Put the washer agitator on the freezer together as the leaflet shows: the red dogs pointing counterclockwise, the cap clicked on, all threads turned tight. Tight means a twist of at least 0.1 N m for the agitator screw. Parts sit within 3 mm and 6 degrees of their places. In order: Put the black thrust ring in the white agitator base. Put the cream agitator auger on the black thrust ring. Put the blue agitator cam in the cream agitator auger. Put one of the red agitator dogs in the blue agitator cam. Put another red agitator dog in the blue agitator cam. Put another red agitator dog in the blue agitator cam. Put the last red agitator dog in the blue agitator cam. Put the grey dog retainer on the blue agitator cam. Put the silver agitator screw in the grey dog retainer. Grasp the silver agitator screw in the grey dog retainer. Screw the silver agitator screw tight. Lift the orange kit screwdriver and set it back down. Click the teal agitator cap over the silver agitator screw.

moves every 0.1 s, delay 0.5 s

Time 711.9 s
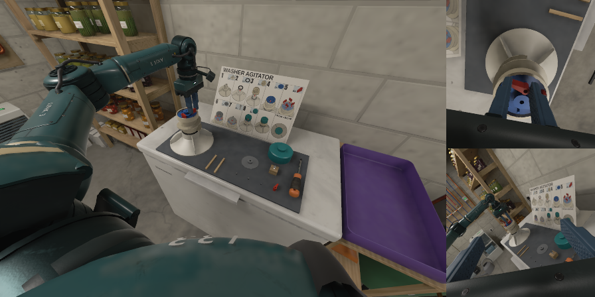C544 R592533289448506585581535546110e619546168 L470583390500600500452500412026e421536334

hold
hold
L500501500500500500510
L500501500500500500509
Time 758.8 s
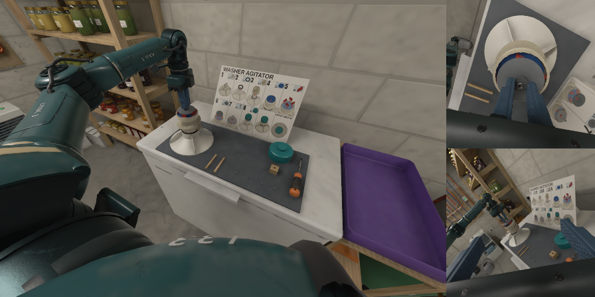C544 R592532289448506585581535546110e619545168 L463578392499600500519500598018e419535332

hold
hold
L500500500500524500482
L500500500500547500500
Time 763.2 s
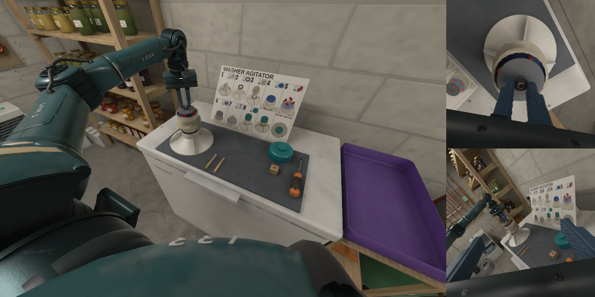C544 R592532289448506585581535546110e619546168 L463578392499600500410499457018e418535332

L500500500500442499500
L500500500500443500500
L500500500500443500500e501497501
L500500500500442500500
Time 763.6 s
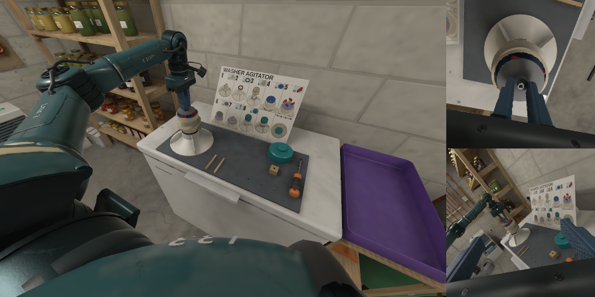C544 R592533289448506585581535546110e619546168 L463580392499600500461500408018e418536332

L500499500500442500500
L500500500500442500500
L500500500501442500500
L500500500501443500500
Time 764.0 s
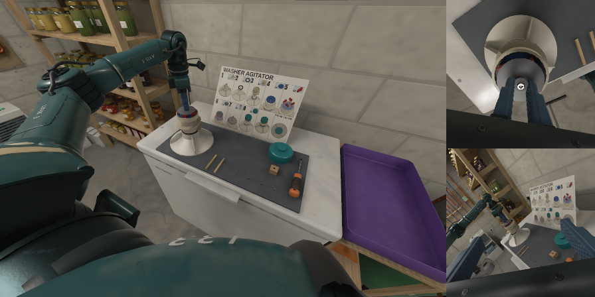C544 R592533289448506585581535546110e619546168 L463579392500600500542500409018e418537332

L500500500500443500500
L500500500500442500500e500497499
L500500500500442500500
L500499500500442500500
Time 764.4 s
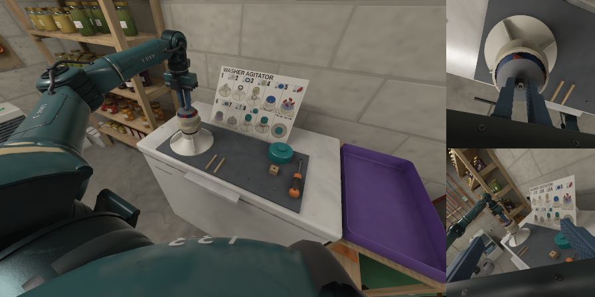C544 R592533289448506585581535546110e619546168 L463579392500600500596500471018e418536332

L500500500500443500500
L500501500500443500500
L500500500500442500500
L500500500500442500500
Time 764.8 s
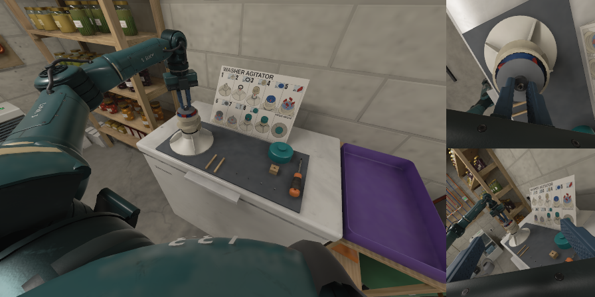C544 R592532289448506585581535546110e619546168 L463578392500600500580500560018e418534332

L500500500500443500500
L500500500500446500500
L500500500500465500500
hold
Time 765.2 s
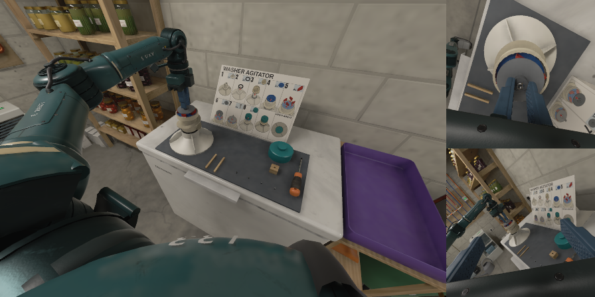C544 R592532289448506585581535546110e619546169 L463578392500600500509500600018e418535332

L500500500500498500500
hold
hold
L500500500500524500482
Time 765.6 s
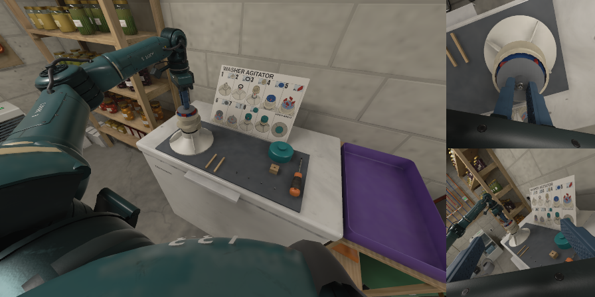C544 R592532289448506585581535546110e619546168 L463578392499600500442500581018e419535332

L500500499500547500500e499497500
L500500499500557500500
L500500500500557500500
L500500500500557500500
L500500500500558500500
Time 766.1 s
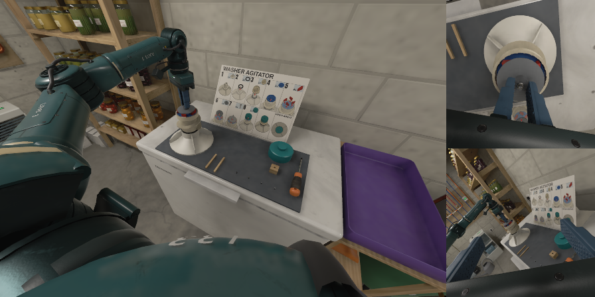C544 R592532289448506585581535546110e619546168 L463578392499600500443500582017e419535332

L500500500500558500500
L500500500500558500500
L500500500500557500500
L500500500500557501500
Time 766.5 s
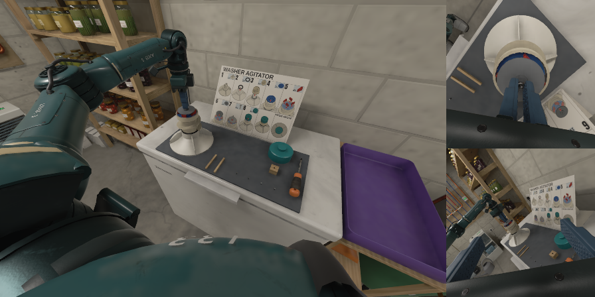C544 R592532289448506585581535546110e619546168 L463579392500600500510500600009e418536332

L500500500500558501500e501496501
L500500500499558500500
L500500500499558500500
L500500500500558500500
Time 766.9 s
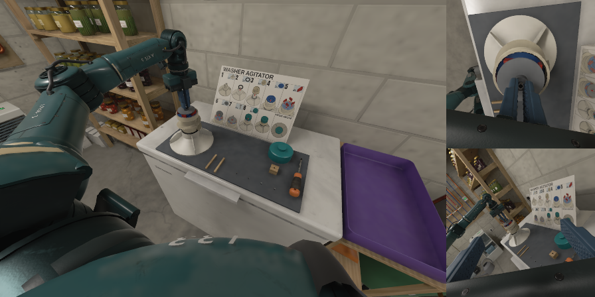C544 R592532289448506585581535546110e619546168 L463579392500600500586500550009e418536332

L500500500500558500500
L500500500500557500500
L500500500500557500500
L500500500500558500500
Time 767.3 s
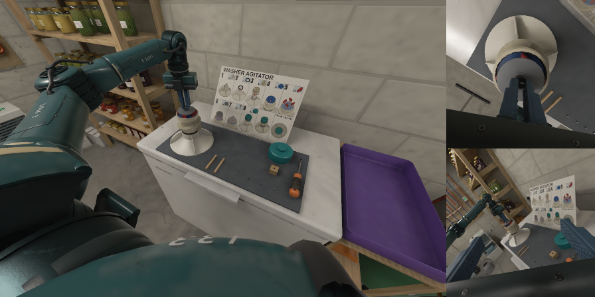C544 R592533289448506585581535546110e619546168 L463580392500600500598500480009e418536332

L500500500500558500500
L500500500500557500500
L500500500500557500500
L500500500500558500500
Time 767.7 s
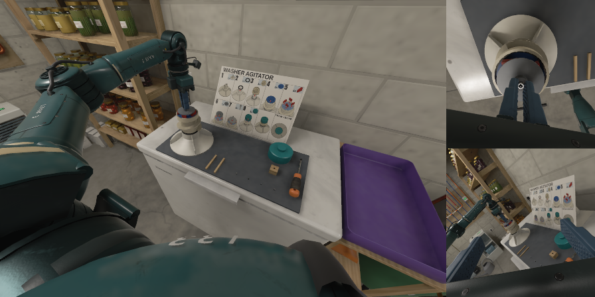C544 R592533289448506585581535546110e619546168 L463580392500600500542500409009e418536332

L500500500500558501500e500497499
L500500500500558501500
L500500499499557501500
L500500499499557500500
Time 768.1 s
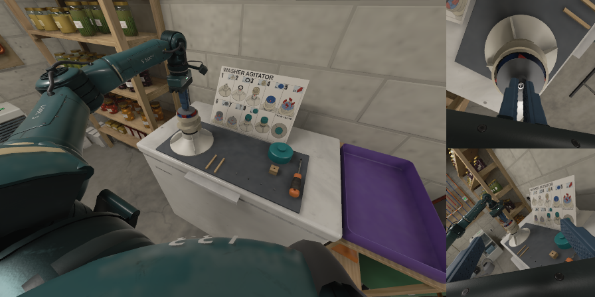C544 R592533289448506585581535546110e619546168 L462580392500600500461500408009e418537332

L500500499499558500500
L500500499499554500500
L500500499500534500500
L500500499500513500500
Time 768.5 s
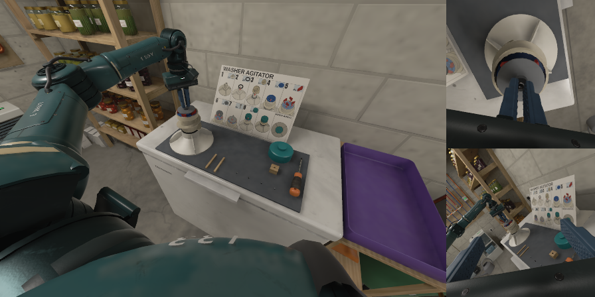C544 R592531289448506585581535546110e619546169 L462578392500600501405500468009e418534332

hold
hold
L500500499500478500510
L500500499500456500509
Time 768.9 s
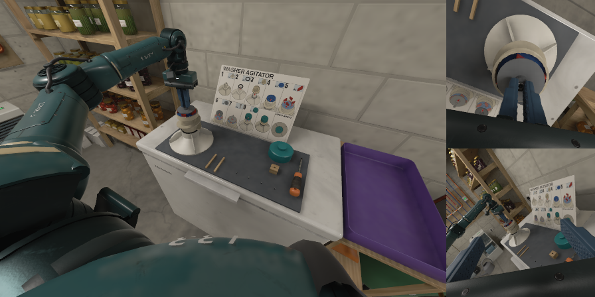C544 R592532289448506585581535546110e619546168 L463578392500600500410500543009e418535332

L500500500500445500500e501497501
L500500501500444500500
L500500501500445500500
L500501500500445500500
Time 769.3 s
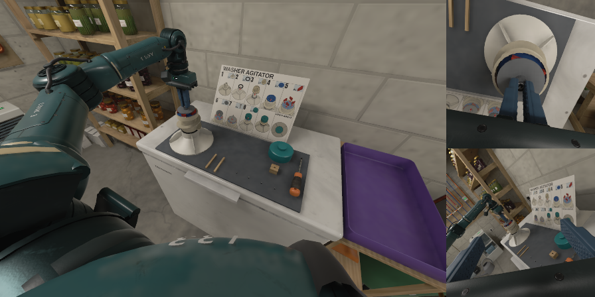C544 R592532289448506585581535546110e619546168 L463578392500600500411500546009e418535332

L500500500500445500500
L500500500500445500500
L500500500500445500500
L500500500501445500500
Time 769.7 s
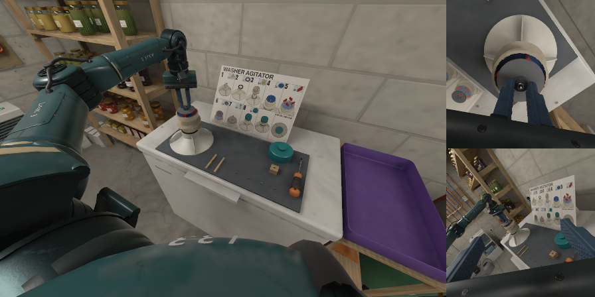C544 R592532289448506585581535546110e619546168 L463579392500600500402500479018e418535332

L500500500501445500500e498496498
L500500500500445499500
L500499500500445499500
L500500500500446500500
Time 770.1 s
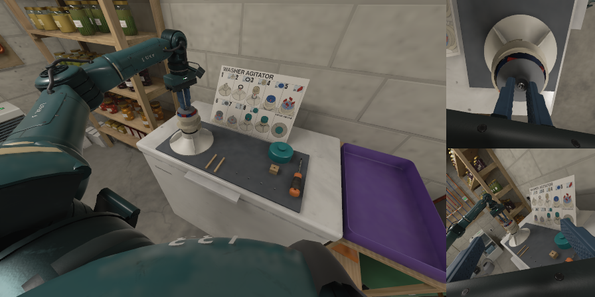C544 R592532289448506585581535546110e619546168 L463579392499600500455499411018e419536332

L500500500500446500500
L500500500500445500500
L500500499500445500500
L500500500500445500500
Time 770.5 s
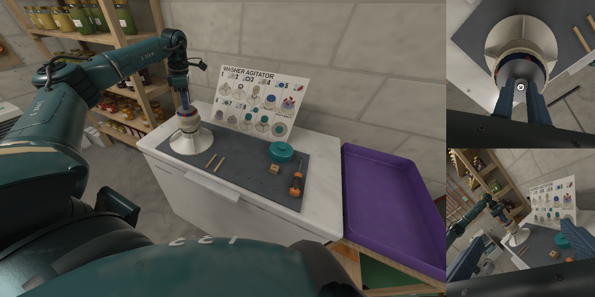C544 R592531289448506585581535546110e619546169 L463578392500600500533500405018e418534332

L500500500500445500500
L500500500500445500500
L500500500500445500500
L500500500500445501500
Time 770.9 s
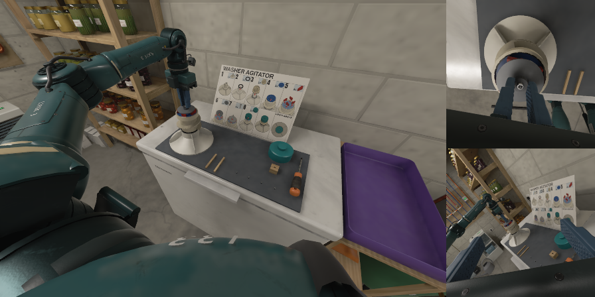C544 R592531289448506585581535546110e619546169 L463578392500600500585500448018e418534332

L500500500500445501500
L500500500501449500500e499497500
L500500500500467500500
L500500500500487500500
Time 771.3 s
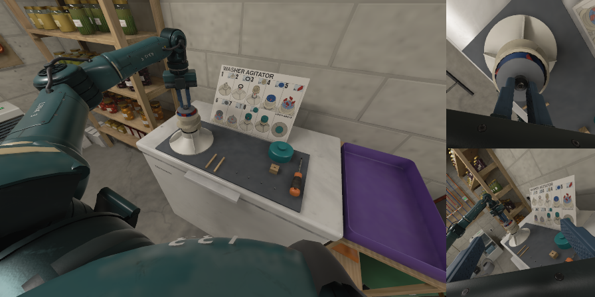C544 R592531289448506585581535546110e619546169 L463578392500600500594500534018e418535332

hold
hold
L499500500500524500482
L499500501500547500500
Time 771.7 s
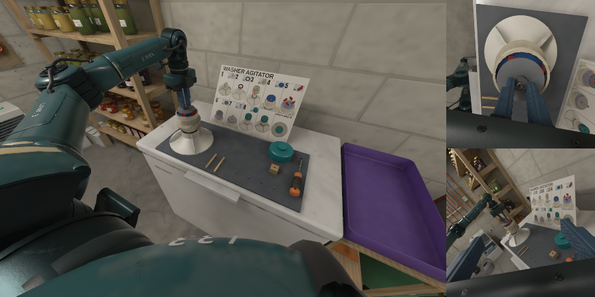C544 R592532289448506585581535546110e619546168 L463578392499600500552500586018e418535332

L500500501500557500500
L500500500500557500500
L500500500500557500500
L500500500499557500500
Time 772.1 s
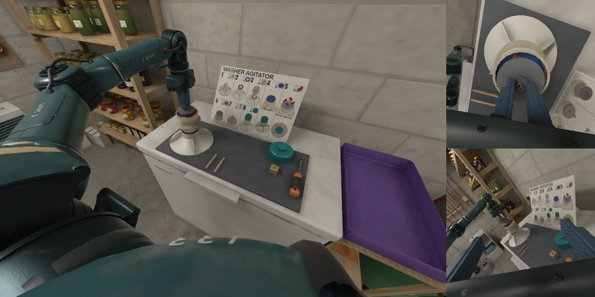C544 R592532289448506585581535546110e619546168 L463579392499600500544500590018e418535332

L500500500499558500500
L500500500500558500500
L500500500500557500500
L500500500500557500500e499496499
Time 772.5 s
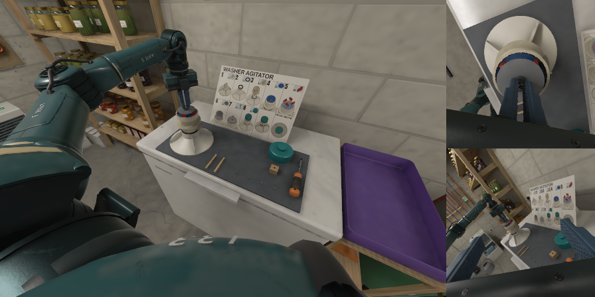C544 R592532289448506585581535546110e619546168 L463579392500600500592500539009e418536332

L500500500500558500500
L499500500500558500500
L499500500500557500500
L499500500500557500500
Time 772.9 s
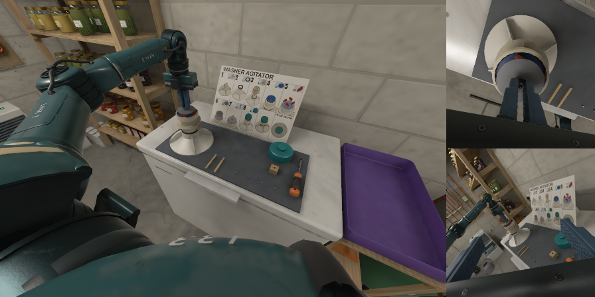C544 R592532289448506585581535546110e619546168 L463579392500600500586500449009e418536332

L499500500500558500500
L499500501500558501500
L499500501500557501500
L499500501500557501500
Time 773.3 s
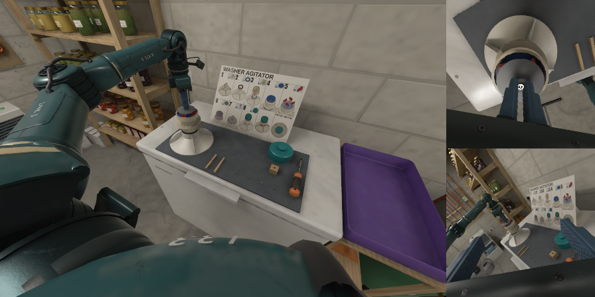C544 R592532289448506585581535546110e619546168 L463579392500600500520500402009e418535332

L499500501500557500500
L500500501500557500500
L500500501500558500500e501497501
L500500501500554500500
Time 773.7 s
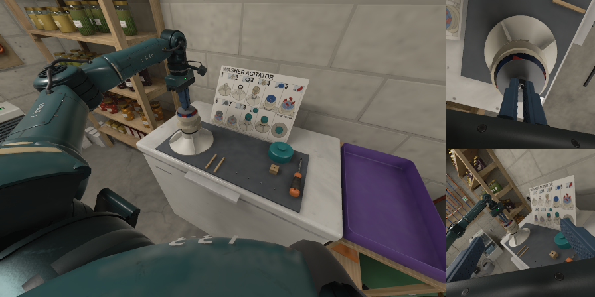C544 R592532289448506585581535546110e619546168 L463579392500600500441500419009e418536332

L500500501500535500500
R500500500 L500500500500498500500
hold
hold
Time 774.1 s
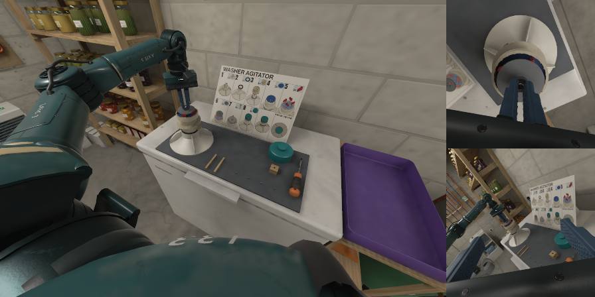C544 R592532289448506585581535546110e619546168 L463579392500600500401500489009e418536332

hold
hold
L500500500500500500511
hold
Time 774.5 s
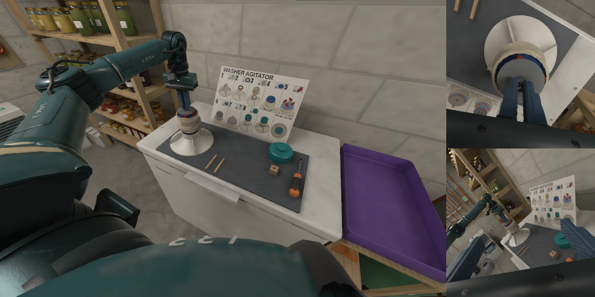C544 R592533289448506585581535546110e619546168 L463580392500600500402500522009e418536332

hold
hold
hold
L500495500
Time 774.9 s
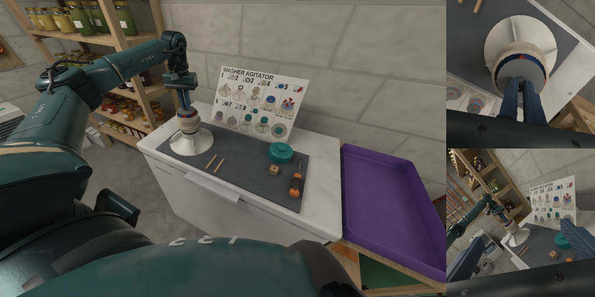C544 R592533289448506585581535546110e619546168 L463580392500600500401500516014e418536332

L501487499
L513486492502501500500
L528490483505502499530
L540497477507503499500
L545503473507504498500
L547509472507504498500
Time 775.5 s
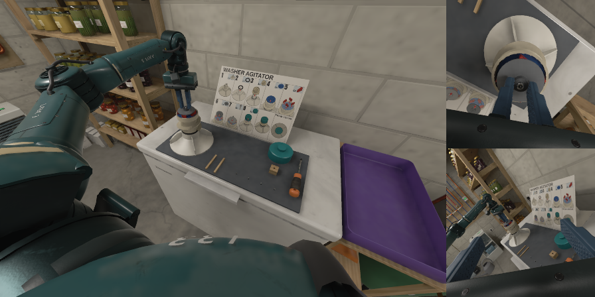C544 R592533289448506585581535546110e619546168 L462578392500600500401500516020e418535332

L547513473508504497500
L547516473508504497500
L546517473507504497500e514504506
L546517473507504497500e518501507
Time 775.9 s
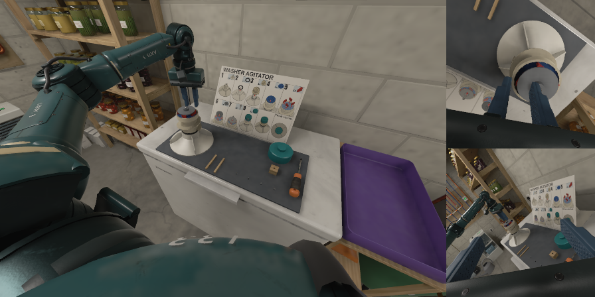C544 R592533289448506585581535546110e619546168 L475575384501600507402500520036e419535332

L546517473507504497500e522504508
L546516472507504497500
L546516472508504497500
L546517473508505497500
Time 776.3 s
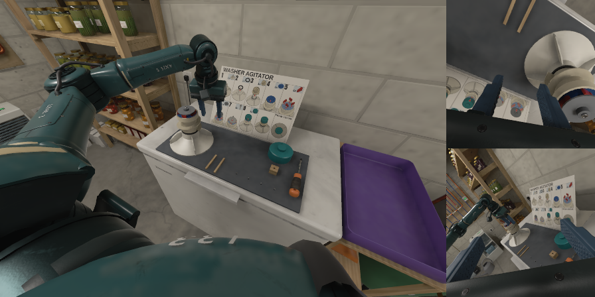C544 R592533289448506585581535546110e619546168 L492580374505598517403501525050e422537334

L546517473507505497500
L546516473507504497500
L546517472508504497500
L547516472508504497500
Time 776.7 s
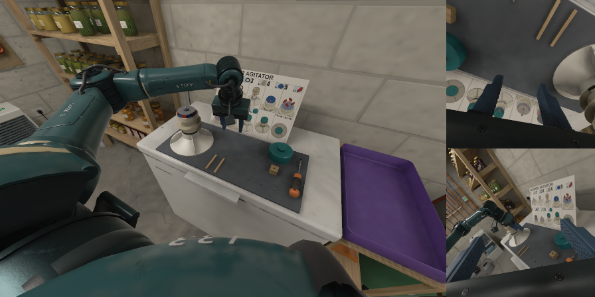C544 R592533289448506585581535546110e619546168 L514588361511595528405502531050e435540338

L546516472508504497500
L546516472508504497500
L546517473507504497500
L542520475506504498500
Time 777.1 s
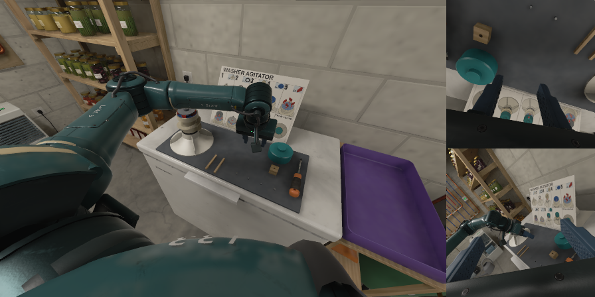C544 R592533289448506585581535546110e619546168 L533595349517591537407502537050e452544340

L537524477506503498500
L526524483
L516520490501501499500
L507512496
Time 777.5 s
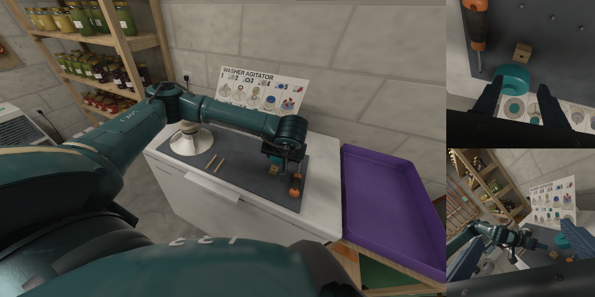C544 R592533289448506585581535546110e619546168 L552602337523586546409501542050e472548337

hold
hold
L500506500500501500500
L500512500
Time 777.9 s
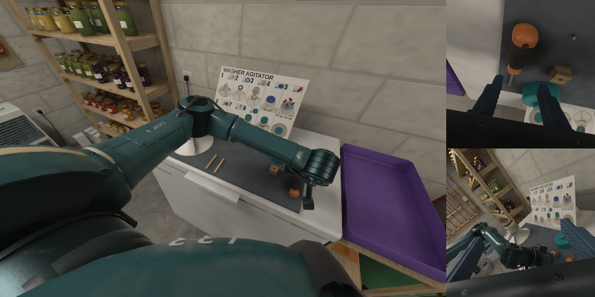C544 R592533289448506585581535546110e619546168 L565610329526582551411500545050e483552332

L500517499500501500500
L501517499
L500515500
L500512500
